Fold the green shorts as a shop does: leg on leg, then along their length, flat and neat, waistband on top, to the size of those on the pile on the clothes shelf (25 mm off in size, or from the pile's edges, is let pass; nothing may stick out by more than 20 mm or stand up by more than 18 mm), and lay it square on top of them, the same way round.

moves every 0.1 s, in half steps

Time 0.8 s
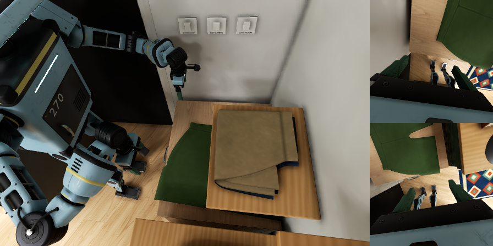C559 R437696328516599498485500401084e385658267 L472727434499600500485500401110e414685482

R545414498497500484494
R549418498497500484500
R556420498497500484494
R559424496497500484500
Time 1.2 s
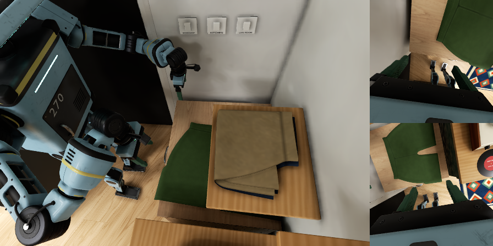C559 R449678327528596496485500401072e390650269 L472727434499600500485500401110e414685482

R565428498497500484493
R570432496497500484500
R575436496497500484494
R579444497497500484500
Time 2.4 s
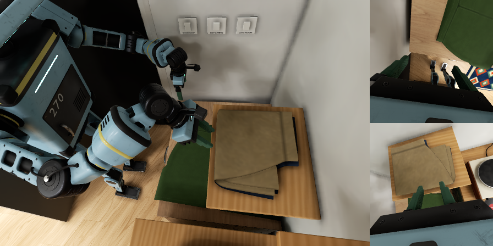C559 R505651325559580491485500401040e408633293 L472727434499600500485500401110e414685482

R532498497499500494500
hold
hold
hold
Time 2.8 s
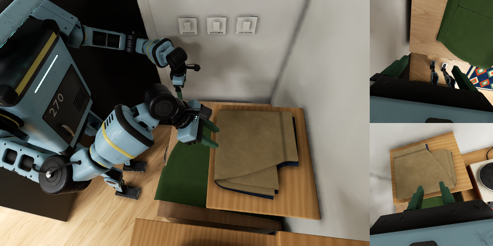C559 R507651325561579491485500401040e409633296 L472727434499600500485500401110e414685482

hold
R500502500
R501502502
hold
hold
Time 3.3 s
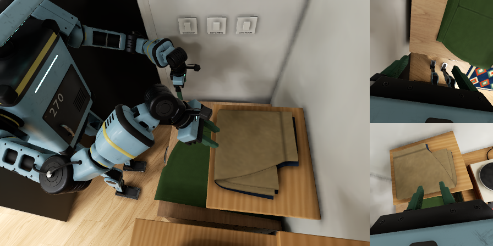C559 R507652325561579491485500401040e409633296 L472727434499600500485500401110e414685482

R499500498 L500502496499500498493
R494500496499500498500 L501508471499500492500
R488500492 L502514445497500484488
R485502491500500496500 L510514433498500479500
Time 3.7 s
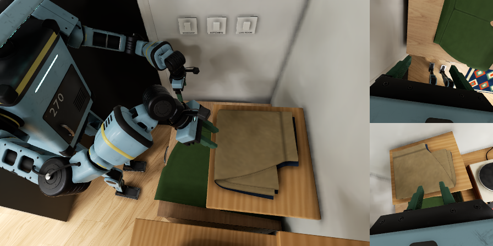C559 R505652324561578490485500401040e408633294 L472728428505600499485500401096e413687480

R485502491500500496500 L523512436498500479492
R486502493 L538508442496500480500
R486500493499500498500 L551504452496500480493
R486500493500500496500 L561498461498500479500
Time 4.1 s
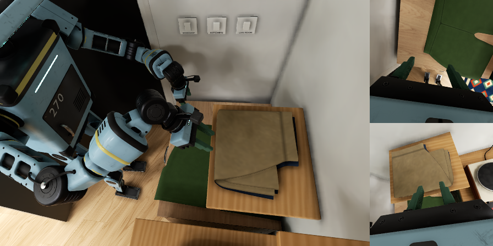C559 R503652322563577490485500401040e406635289 L479730416519598497485500401082e415689471

R485502491500500496500 L567496469498500479493
R485500491498500496500 L570492476495500478500
R485500491498500496503 L569490483495500478492
R484500494 L572488491498500479500
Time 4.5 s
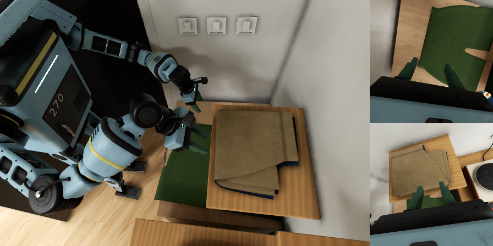C559 R499652320566574490485500401043e403636284 L495729410536593494485500401066e419686464

R486500493501500497500e491514484 L573488493498500479493
R486502493500500496500 L574486494497500477500
R485504491498500496500 L574486499498500479493
R485496491498500496500 L572482502496500480500
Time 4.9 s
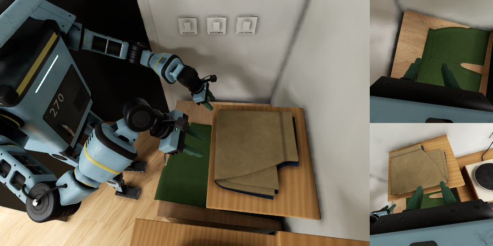C559 R496652319568573490485500401043e401639281 L511726408549587493485500401052e422682459

R486500493 L571484504495500478492
R486502493501500497500 L571486504497500477500
R486502493500500496500 L568484506498500479500
R491500495 L542488502
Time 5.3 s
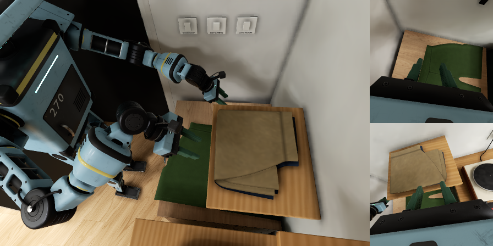C559 R493652317570571490485500401043e398640277 L525723409561579491485500401044e425677452

L514496503500500496500
L501500502499500498500
hold
hold
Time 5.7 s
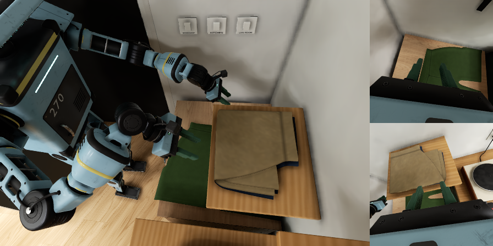C559 R492652317570571490485500401043e398640277 L529722409564577490485500401044e426676452

hold
R499500498
R499498498 L500500500
hold
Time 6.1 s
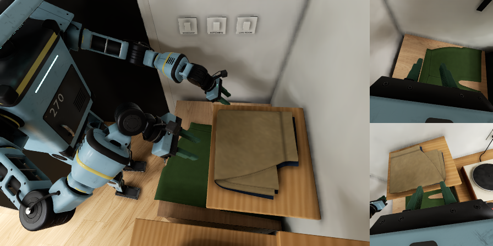C559 R492652317570571490485500401043e398640277 L528722409564577490485500401044e426676452

hold
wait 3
Le494508487
Le489514481
L500502500
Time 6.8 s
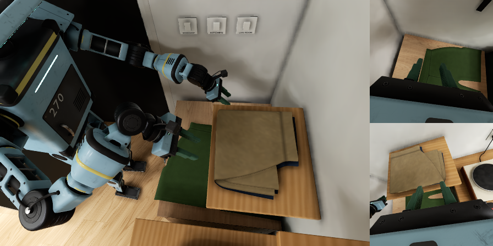C559 R492652317570571490485500401043e398639277 L529722409563577490485500401044e425678449

hold
hold
hold
hold
Re495474493
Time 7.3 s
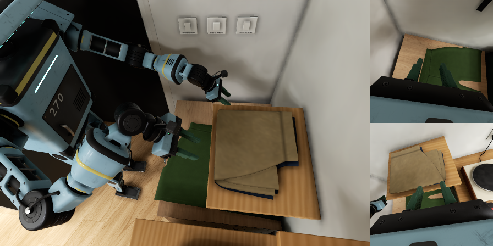C559 R492652317570571490485500401043e398640277 L529722409563577490485500401044e424678449

Re491454489
Re489450489
Re489452494
Re490450498
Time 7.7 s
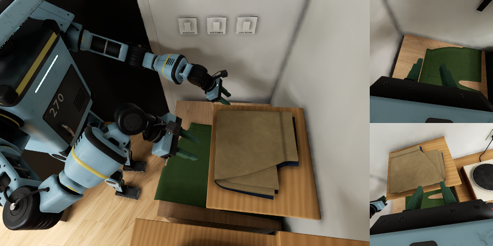C559 R492652317570571489485500401043e395629275 L529723409563577490485500401044e425678449

Re489450500 L500500500
R500502500e490454502 Le498506494
Re491452504
Re492452508
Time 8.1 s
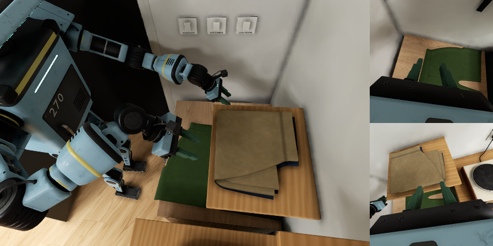C559 R492652316570571489485500401043e393619275 L529723409563577490485500401044e424679448

Re491450510
R499498503e490452513
Re492454517
Re491452519
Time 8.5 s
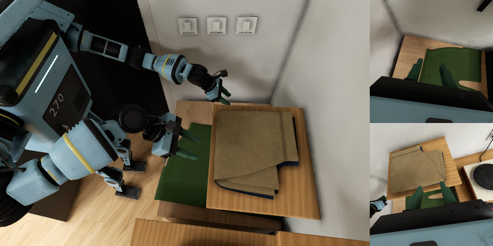C559 R492652317570571489485500401043e391608278 L529722409564577490485500401044e424679448

Re492452523
Re492456523
hold
hold
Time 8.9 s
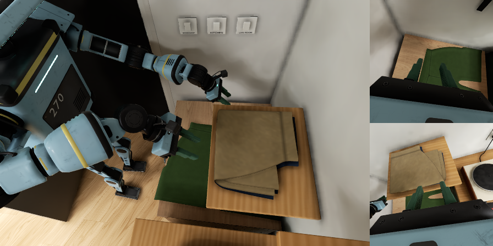C559 R492652317570571489485500401043e389600281 L529723409564577490485500401044e424679448

hold
hold
hold
L500502500
R503512501 L498514501501500502500e500512500
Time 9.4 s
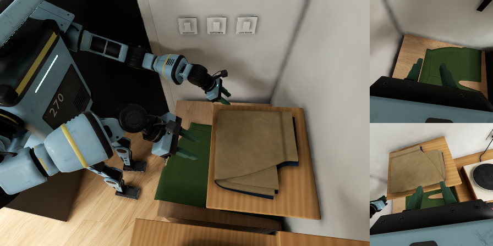C559 R492652317570571489485500401043e389600281 L529723409564577490485500401044e424679448

R504530500499500503500e515532485 L496530500e501534502
R504544498500500504500e522552475 L496546500501500502500e503558507
R503546497e522560469 L500546500501500502500e507572512
R502546499500500500500e521568467 L501546502e509578511
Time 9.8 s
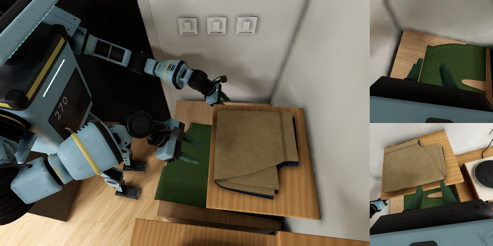C559 R493661316568572489485500401043e394610277 L528732409562578491485500401044e425690449

R500548500e520572470 L501548502e506578508
R498542501e515566474 L502540499e504570505
R498538501e513560479 L501538497e506564504
R500532500e510556483 L502532499e507560506
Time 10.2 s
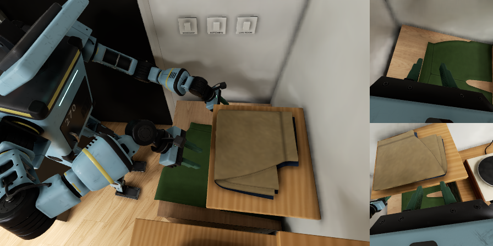C559 R493672316568572489485500401043e397625271 L527743409562578491485500401044e426706451

R500532500e509556485 L502532499e506560504
R498534501e509558485 L503534501e505560502
R498538501e510560487 L501538502e503560501
R500538500e508560488 L502536499e502556499
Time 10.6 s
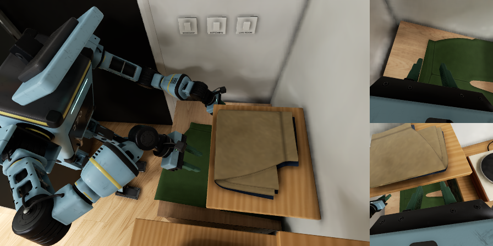C559 R493680317568572490485500401043e400638269 L528751410562578491485500401044e427719452

R500534500e507556491 L501532497499500498500e502554499
R500536500499500498500e507556491 L500536500e502552499
R500536500e505554491 L500534500e502548499
R500536500e506552493 L502534499e503546497
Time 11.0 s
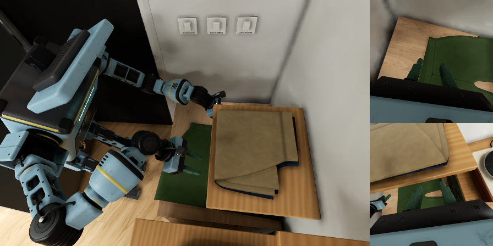C559 R492688317569572489485500401043e401650267 L528759410562578490485500401044e427730451

R500536500e506552493 L502536499e501546497
R500536500e506554493 L500538500e501548497
R500538500e506556493 L502536499e500548496
R500538500e506556493 L502538499499500498500e500548496
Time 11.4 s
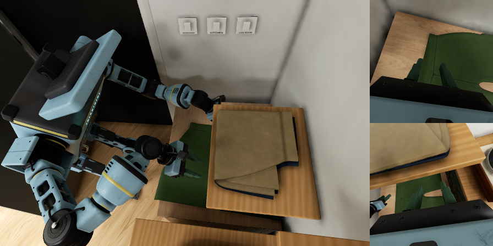C559 R492696317569572489485500401043e403662265 L528767409562578490485500401044e428741450

R500538500e506556493 L503538501e498546496
R500538500501500497500e506556493 L501538502e498544496
R500538500e507558495 L500536500e499544494
R500532500e507554497 L500530500e501544493
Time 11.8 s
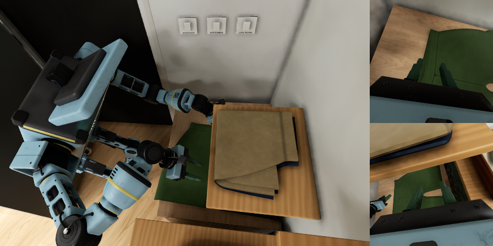C559 R492704317570571490485500401043e404675264 L528775409563577490485500401044e427751450

R500522500e508548499 L502520499e502538495
Re506534499 L502510499e501522493
L500502500
L500500500
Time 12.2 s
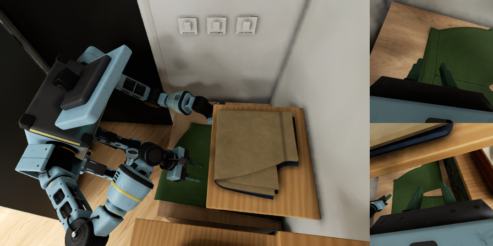C559 R492706317570571490485500401043e406682264 L529777409563577490485500401044e428756448

hold
R500504500
hold
R500520496 L502502499
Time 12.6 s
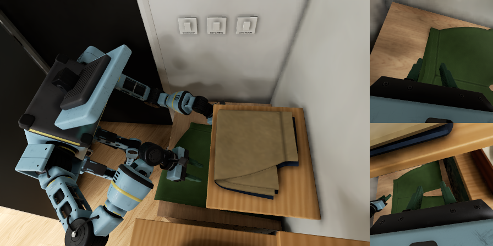C559 R492707317570571490485500401043e406682264 L529777409563577490485500401044e428756448

R502556488499500498500 L508502494501500502500
R506586482499500498503 L513502490502500504500
R509594481499500498500 L515502489502500506500
R513592479 L513502490501500506503
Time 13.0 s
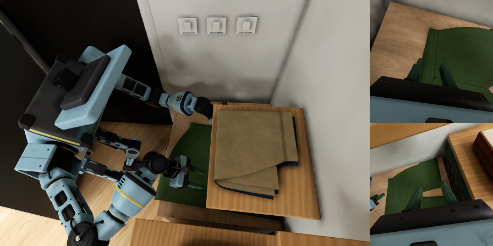C559 R493722313571570489485500401046e404689261 L531778408561579491485501401044e430753446

R518590481499500498500 L513500490501500506500
R525588478 L514502492501500506500
R534584477499500498500 L516502491500500504500
R540580476 L515502489500500504500
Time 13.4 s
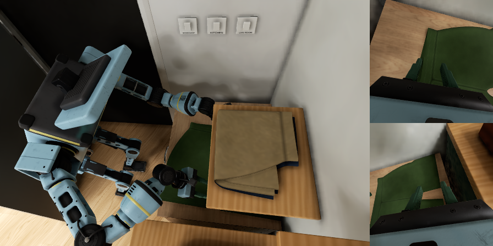C559 R498739309571569489485500401046e404699261 L534778406558581491485500401047e434749443

R548576475501500497500 L515502489501500506500
R556570474501500497503 L515500489502500506500
R564562472499500498500 L513502490502500506500
R571552474 L513502490501500506503
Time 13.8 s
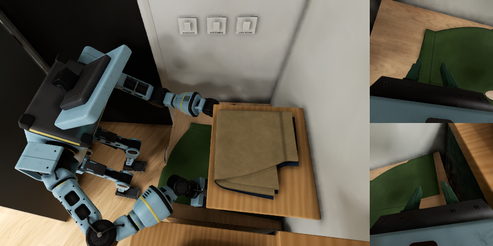C559 R511757303572568489485500401049e409706266 L537778403554584492485501401047e438743439

R578542473499500498500 L516500491
R583530475 L516500491500500504500
R587522476501500497500 L513502490501500506500
R572512480 L511500491
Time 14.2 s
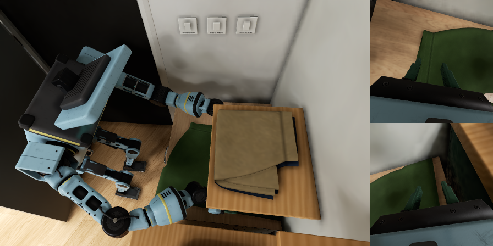C559 R529765297573568489485500401049e418710278 L541778401551586492485500401050e442736435

R537504491499500498500 L506500498501498502500
hold
hold
hold
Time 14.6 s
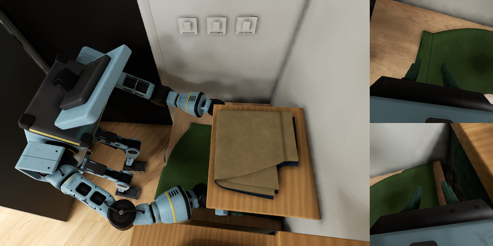C559 R533765296573567489485500401049e421711282 L541778401550586493485500401050e442734434

Re502488499
Re505474502
Re508470503
Re509468505
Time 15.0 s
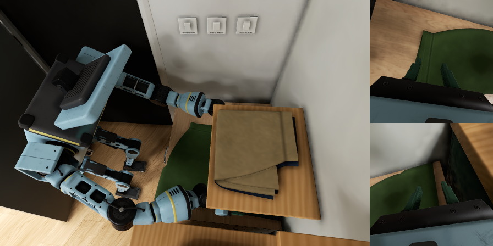C559 R534765296574567488485500401049e422707283 L541778401550586493485500401050e442734434

Re507472506
R501498502e508468509
Re510466513
Re507470512
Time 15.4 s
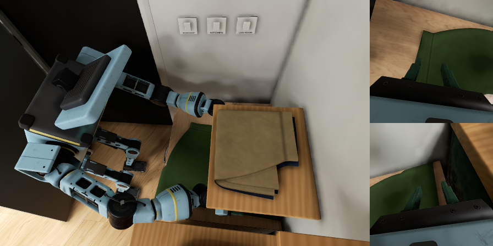C559 R534765296574567489485500401049e424700285 L541778401550586493485500401050e442734434

Re510476513
Re509472516
Re510472518
Re507476517
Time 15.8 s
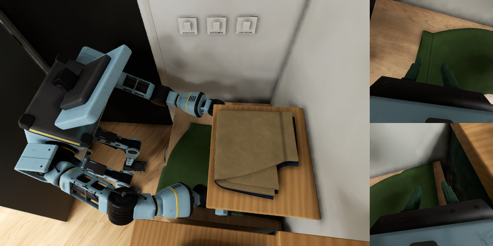C559 R534765296574567488485500401049e426694288 L541778401550586493485500401050e442734434

hold
hold
hold
R500500500
R500498500 L500498500
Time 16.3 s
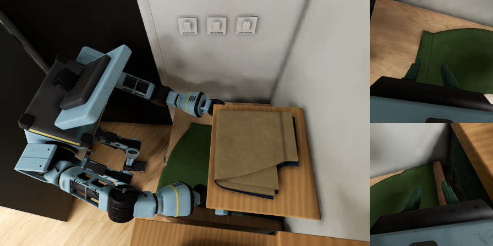C559 R534765296573567488485500401049e426693289 L541778401550586493485500401050e442734434

Re499502494 Le503512501
R500498500e498504490 L500498500e504524505
Re497506488 Le506530504
Re497504488 Le506532504
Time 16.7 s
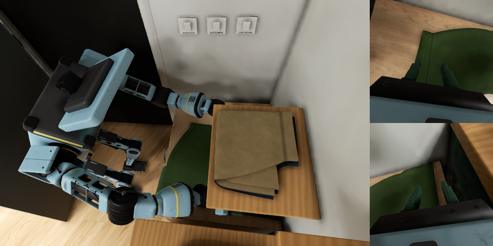C559 R534765296573567488485500401049e426693287 L541778401550586493485500401050e443738435

Re497508488 Le508536503
Re496510486 L500498500e511538504
Re496510486 Le511538504
Re496510486 Le512536502
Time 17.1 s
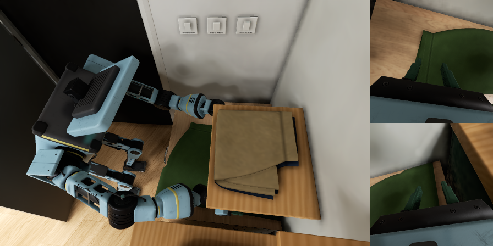C559 R534765296573567488485500401049e425696285 L541778401550586493485500401050e445746436

R500498500e496512486 Le512534502
Re497512488 L500500500e512532502
R500500500e499510492 Le509526501
R500502500e499508494 L500502500e508520499
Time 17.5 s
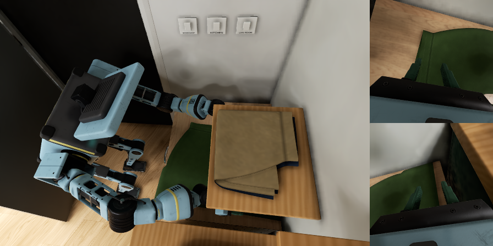C559 R534765296573567488485500401049e425698282 L541778401550586493485500401050e447753436

Re499508494 L500502500e506516499
Le504510500
hold
hold
